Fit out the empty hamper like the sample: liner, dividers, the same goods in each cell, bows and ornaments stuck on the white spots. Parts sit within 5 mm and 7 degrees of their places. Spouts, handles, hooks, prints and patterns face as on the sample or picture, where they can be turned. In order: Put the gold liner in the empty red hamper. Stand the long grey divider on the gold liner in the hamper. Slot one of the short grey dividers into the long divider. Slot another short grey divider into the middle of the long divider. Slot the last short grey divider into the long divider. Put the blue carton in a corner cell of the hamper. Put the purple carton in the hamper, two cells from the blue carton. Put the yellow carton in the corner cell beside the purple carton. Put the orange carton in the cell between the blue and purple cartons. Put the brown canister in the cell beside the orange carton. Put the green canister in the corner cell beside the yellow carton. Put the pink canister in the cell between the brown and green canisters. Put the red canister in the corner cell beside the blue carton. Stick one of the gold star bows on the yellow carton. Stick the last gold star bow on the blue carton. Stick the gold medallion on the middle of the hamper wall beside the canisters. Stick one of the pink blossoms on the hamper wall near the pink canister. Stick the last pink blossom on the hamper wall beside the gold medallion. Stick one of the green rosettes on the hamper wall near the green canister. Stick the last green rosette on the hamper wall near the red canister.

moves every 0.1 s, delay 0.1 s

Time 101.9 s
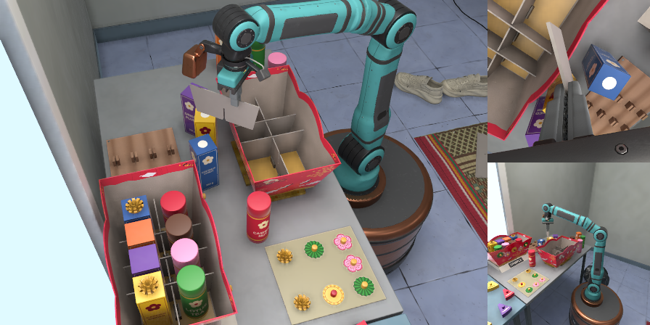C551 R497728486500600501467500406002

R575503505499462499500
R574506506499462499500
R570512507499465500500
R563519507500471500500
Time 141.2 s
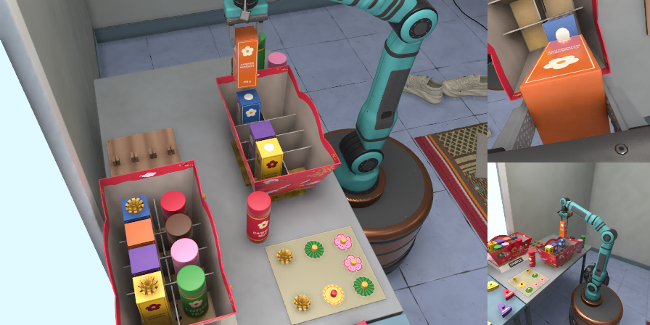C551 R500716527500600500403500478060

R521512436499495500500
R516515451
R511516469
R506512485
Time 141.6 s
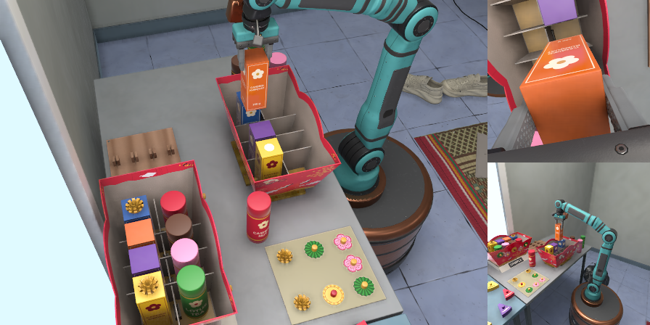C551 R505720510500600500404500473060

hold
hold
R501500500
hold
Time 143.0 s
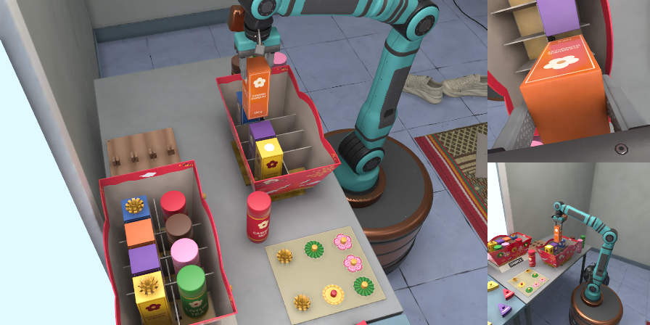C551 R505725509500600500404500473060

R501553501
R501559500
R501561500
R501561500
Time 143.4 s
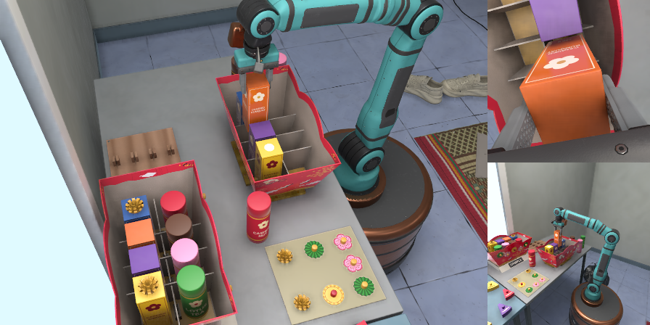C551 R505741509500600499404500473060

R501560501
R501557501
R501547501
R501534501
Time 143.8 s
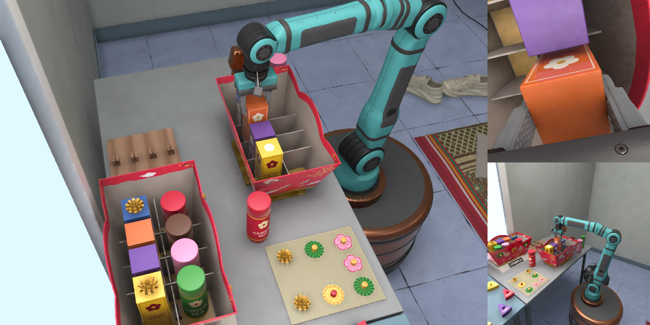C551 R505760509500600499404500473060

R501520501
R501510500500500501511
hold
hold
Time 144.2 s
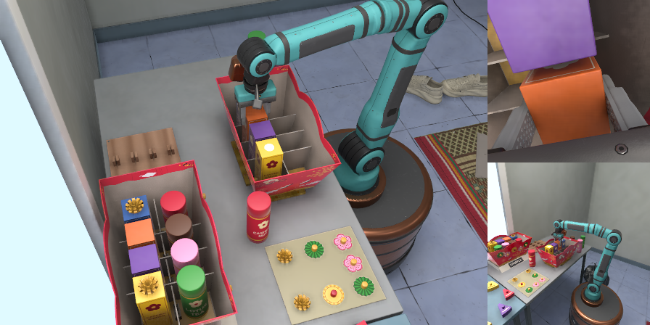C551 R505768509500600500404500473071

hold
R501499501
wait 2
R501491500
R501482500
R501467502
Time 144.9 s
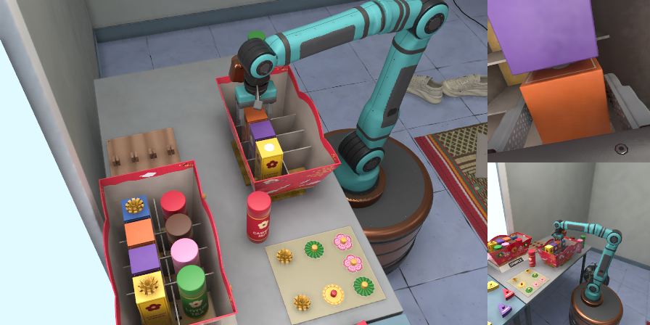C551 R505767509500600500404499473071

R500457506500501500500
R496456520500503500500
R491462535500506499500
R486474552500509499500
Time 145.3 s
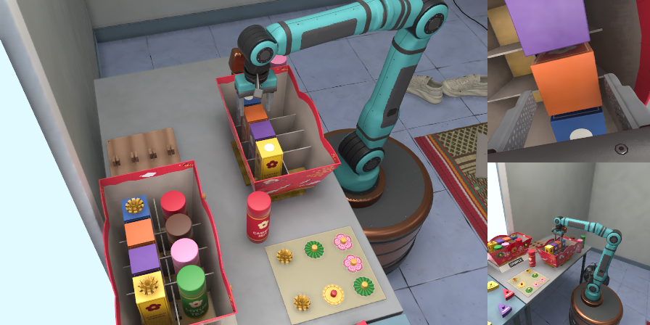C551 R505755511499600500403499475071

R484484563500512500507
R483492569501513500500
R484497571501514500500
R485500572501514500500
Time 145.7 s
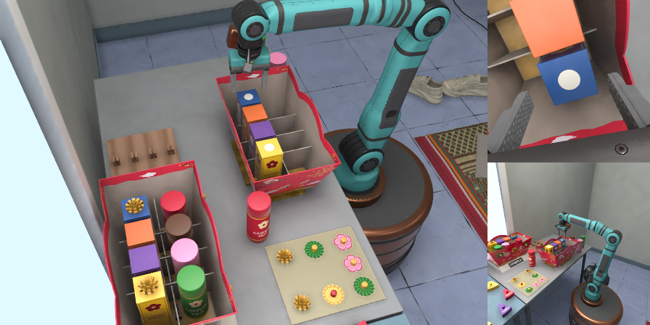C551 R500750530500600499401500487078

R487502573501514500500
R490503574501514500500
R493504573501513500500
R497507570501510500500
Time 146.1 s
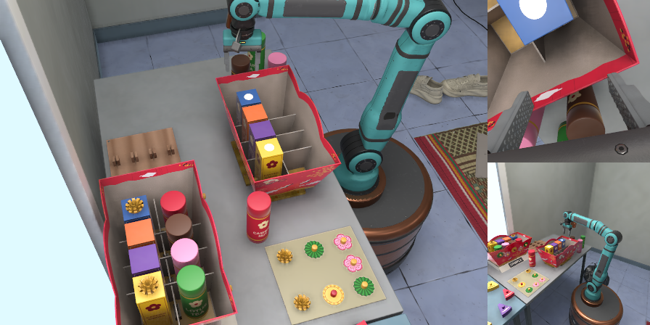C551 R495750553500600499400500502078

R500511564501507501500
R502516547
R502518529
R502514513
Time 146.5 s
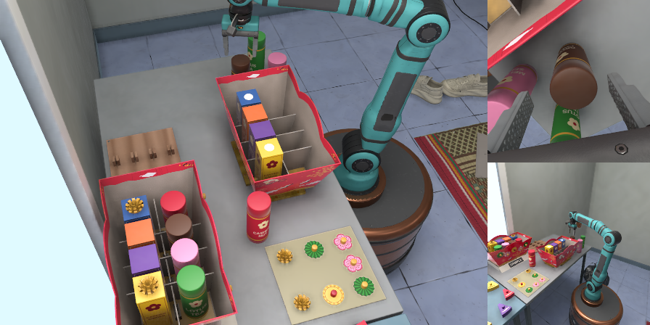C551 R495754571500600499400500510078

R501508505
hold
hold
hold
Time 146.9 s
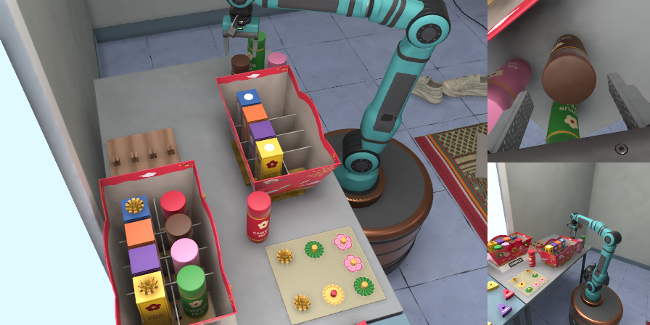C551 R495757573500600500400500510078

R501505500
R501513500
R501525500
R501534500
R501534500
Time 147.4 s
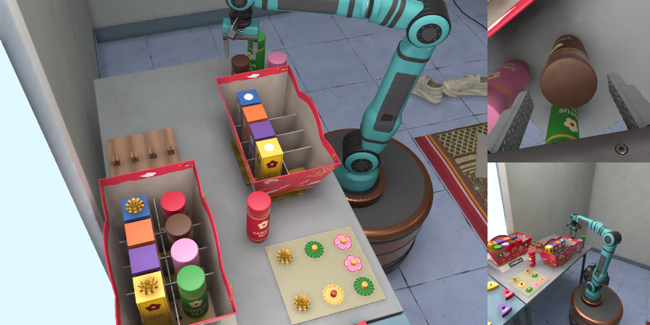C551 R495762573500600500400500510078

R502528500
R502516500
hold
hold
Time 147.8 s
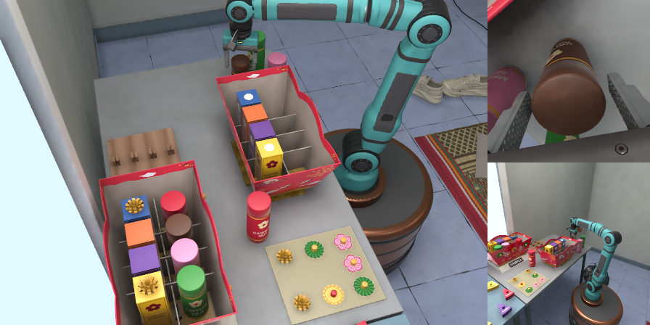C551 R495770573500600500400500510078

R501500500500500500460
R501499500500500500460
R501499500500500500460
R501499500500500500490
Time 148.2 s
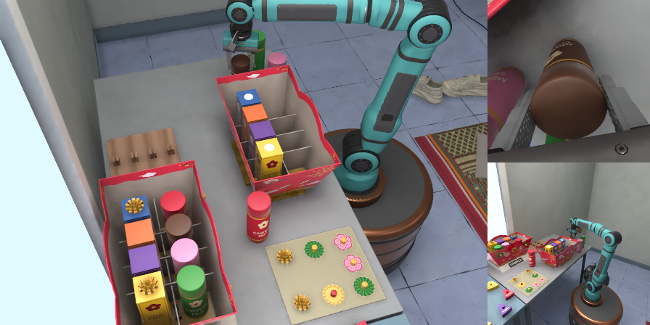C551 R495771573500600500400500510062

R501499500500500500490
R501499500500500500490
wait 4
R502490500
R502480500
R502460500
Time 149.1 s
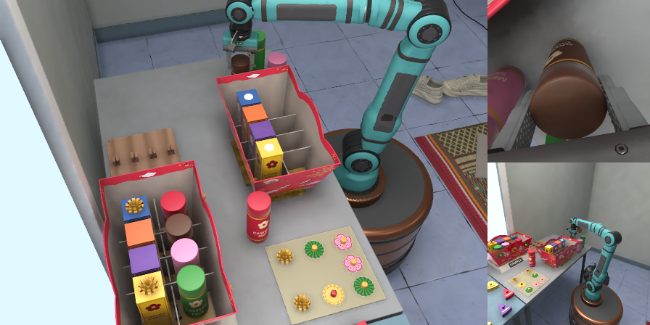C551 R495769573500600500400500510061

R501443500
R501429500
R501423500
R501421500
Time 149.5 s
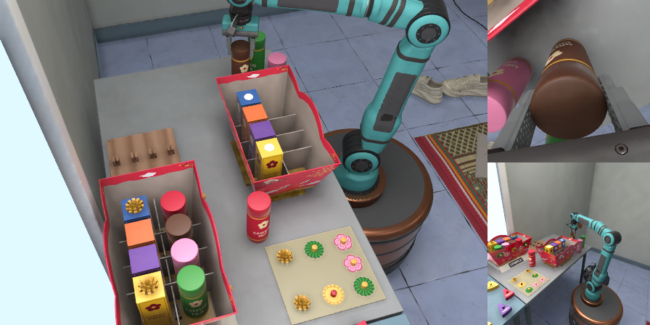C551 R495750573500600500400500510061

R501422497500501500500
R503426486500502500500
R507433473500503500500
R514447456500504500500
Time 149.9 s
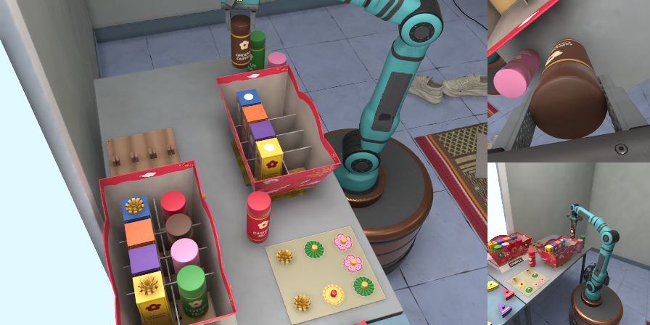C551 R495727570500600500401500512061

R521462443500504500500
R529477435499505500500
R535488432499505500500
R540495432499505500500
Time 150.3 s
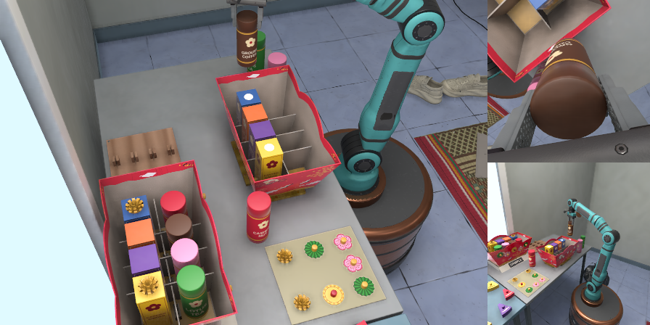C551 R502717552500600501401500517061

R543500433499505500500
R546503435499505500500
R547506437499505500500
R546508440499504500500
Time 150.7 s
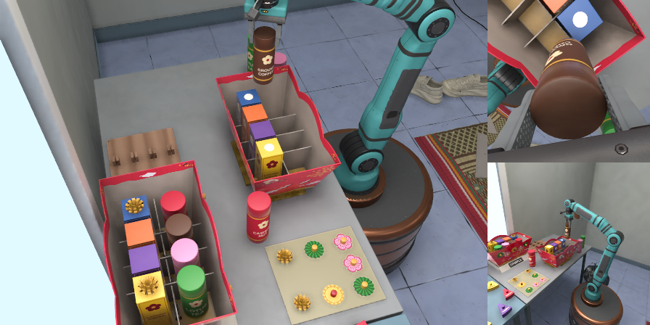C551 R515718531500600500402500522061

R543511445499503500500
R533514458499502500500
R522515472
R512511486
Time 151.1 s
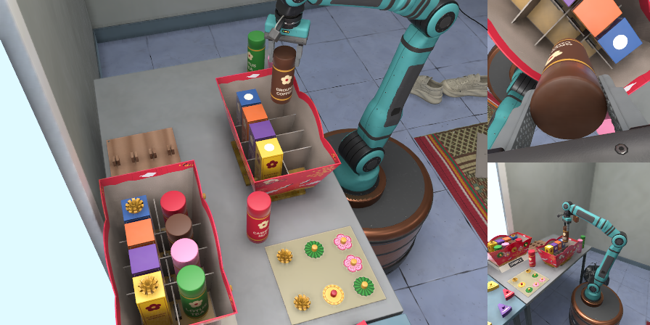C551 R526722516499600500403499525061

hold
hold
hold
hold
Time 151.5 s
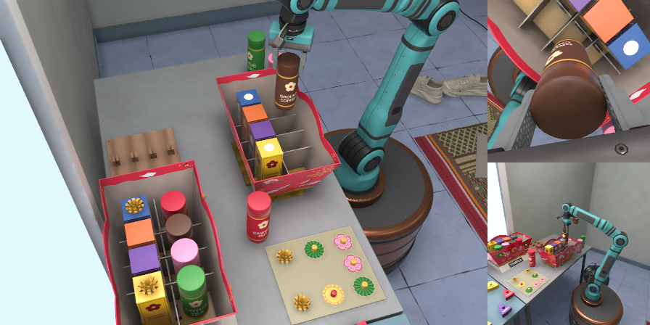C551 R528723515500600500403500525061

R501506501
R501514501
R501529501
R501542501
R501553501
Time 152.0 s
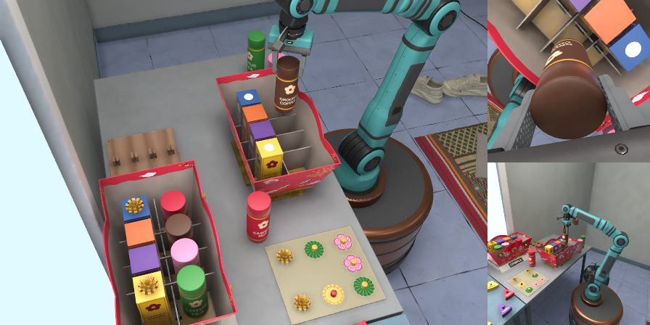C551 R527729515500600500403500525061

R502558501
R501561501
R501561501
R501560501
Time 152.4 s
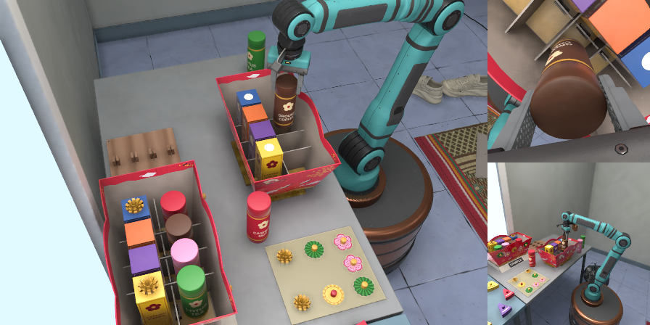C551 R527748515500600500403500525061

R501557501
R501546500
R501534500
R501520500
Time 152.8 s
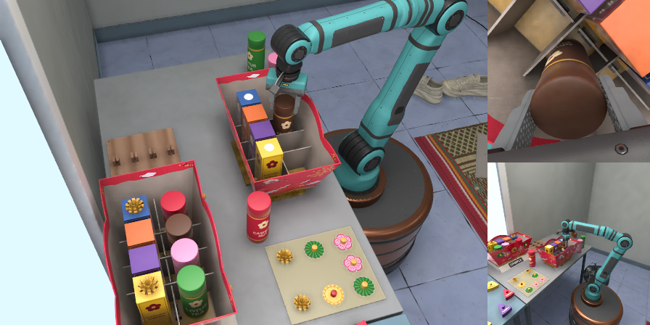C551 R527765515500600500403500525061

R501510501500500500511
R501504501
hold
hold
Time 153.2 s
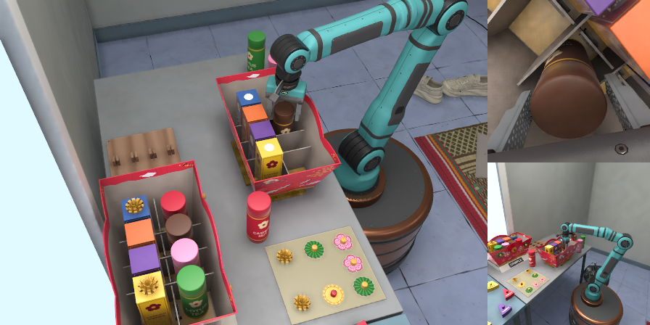C551 R527769515500600500403500525072

hold
hold
R501491500
R501481501
R501466502
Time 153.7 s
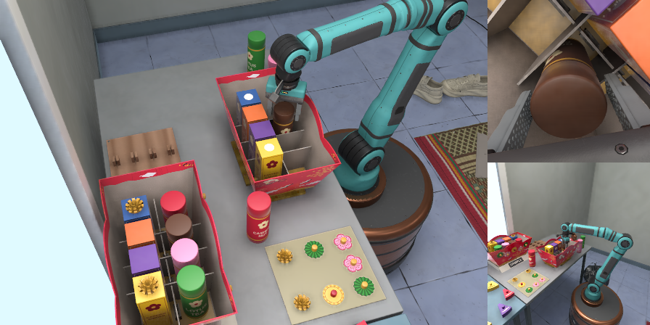C551 R527768515500600500403500525072

R500456507
R498455522
R495462539500501500500
R493475556500504500500
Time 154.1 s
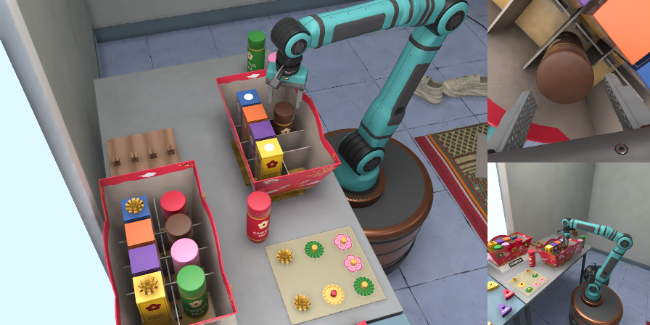C551 R527755520500600500403500525072

R491485567500508500506
R490493573501513500500
R488498576501517500500
R487500576501519500500
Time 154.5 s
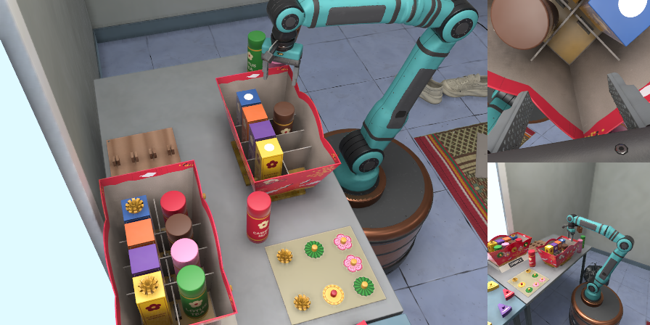C551 R524751541500600499407501536078

R487502577501520500500
R486501576501520500500
R486501577501521500500
R485500576501521500500
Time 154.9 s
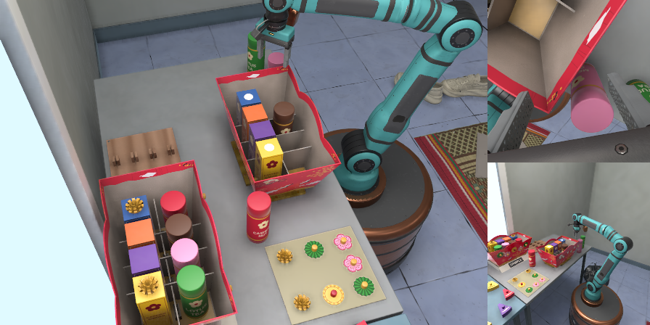C551 R519752564500600499416501555078

R484500576502521500500
R483500576502521500500
R482500576502520500500
R483503573501518500500
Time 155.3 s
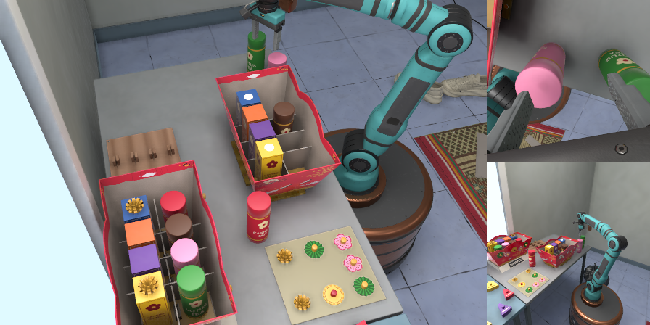C551 R514751587500600499431501572078

R484508567501514500500
R488513550501509500500
R493517532501505500500
R497514515
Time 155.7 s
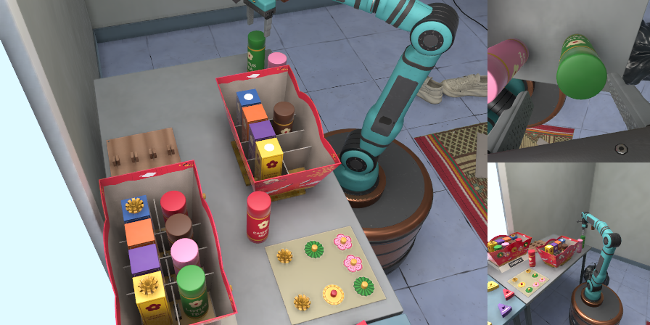C551 R509755605500600499440501580078

hold
hold
hold
hold
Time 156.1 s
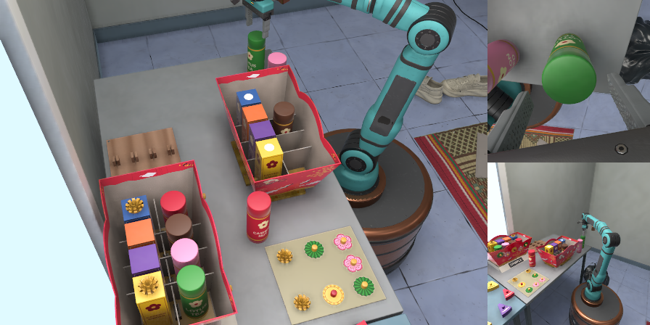C551 R509757606500600500441500580078

R501505500
R501512500
R501525500
R501534500
R501535500
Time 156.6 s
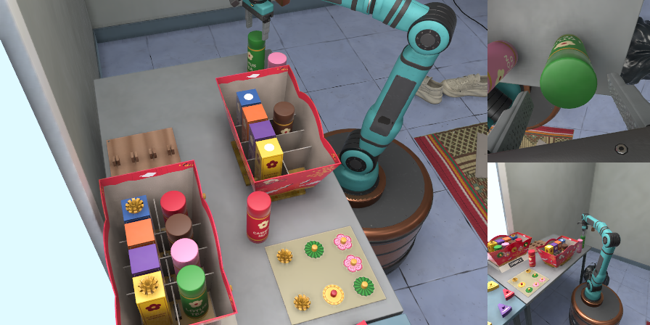C551 R509762606500600500441500580078

R502528500
R502516500
hold
hold
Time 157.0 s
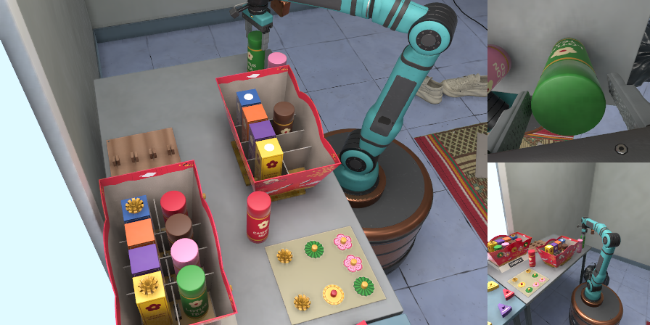C551 R509770606500600500441500580078

R501500500500500500460
R501499500500500500460
R501499500500500500460
R501499500500500501460
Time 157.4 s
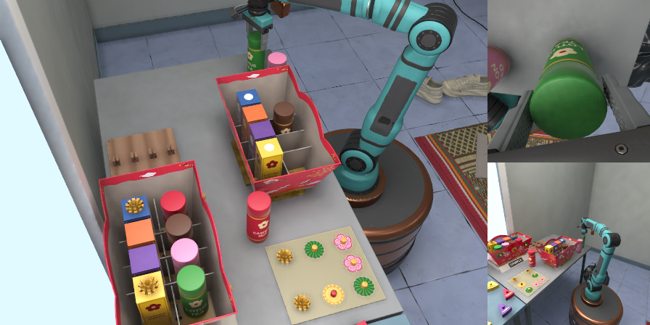C551 R509771606500600500441500580062

R501499500500500501490
R501499500500500501490
R501499500500500500490
hold
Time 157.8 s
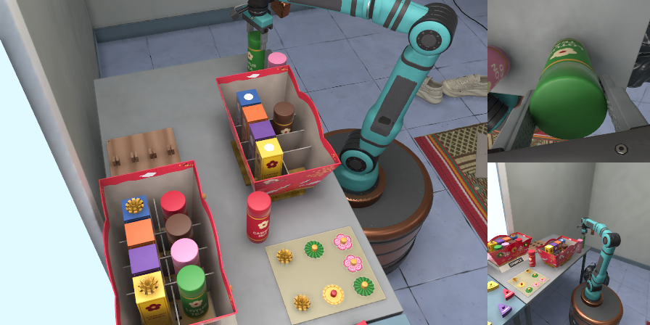C551 R509771606500600500441500580062

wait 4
R501491500
R501480500
R501462500500499501500
R501445500500497501500
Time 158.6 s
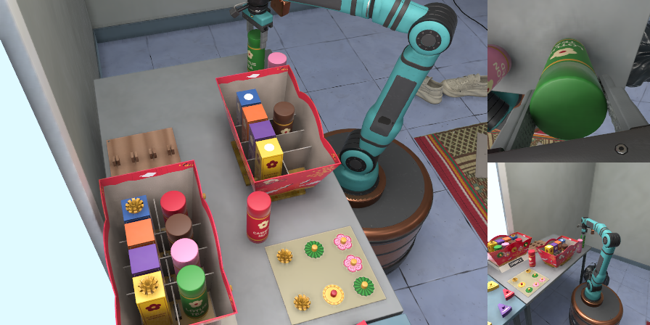C551 R509766606500600500440500580062

R502433499500494500500
R501427497500491500500
R496427489500487500500
R492431479500484500500
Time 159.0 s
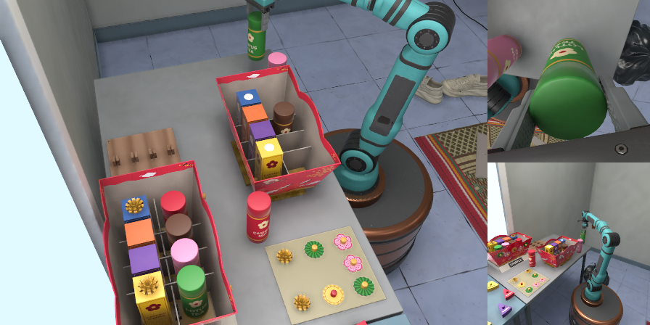C551 R509745606500600500434500575062

R488438464500482500500
R488446452500482500500
R491456441500482501500
R496465435499482501500
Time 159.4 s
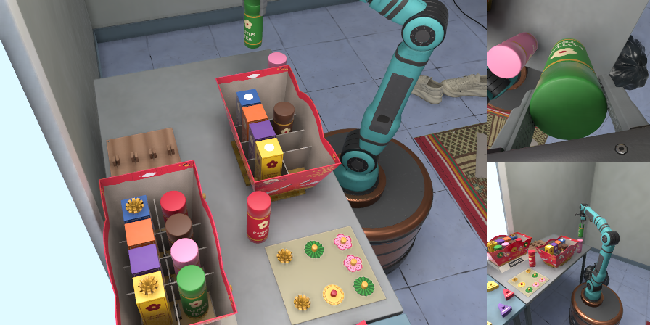C551 R505728593500600501421500561062

R502473430499481501500
R507479428499481500500
R512485427499481500500
R515489426499481500500
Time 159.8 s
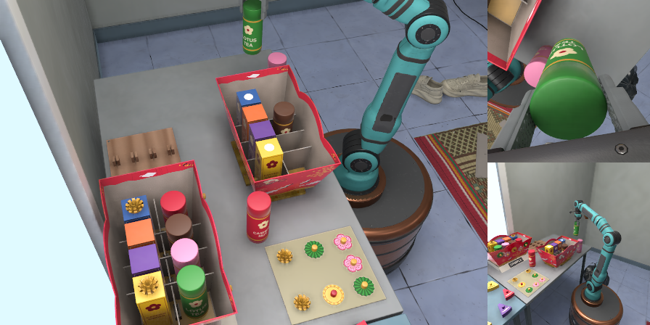C551 R505720571500600501410500544062

R519492427499482500500
R521494427499482500500
R523496427500482500500
R524498428499481500500
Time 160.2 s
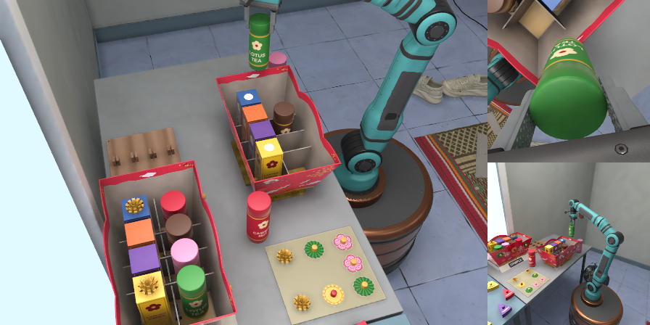C551 R511718548500600501403500525062

R526500428499481500500
R527500429499481500500
R528501429499482500500
R529502429499482500500
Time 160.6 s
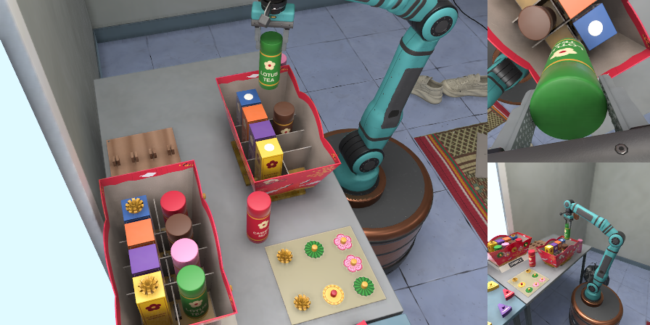C551 R518718526500600501400500505062

R530504429499482500500
R530504430499481500500
R530505430499482500500
R530505431499484500500
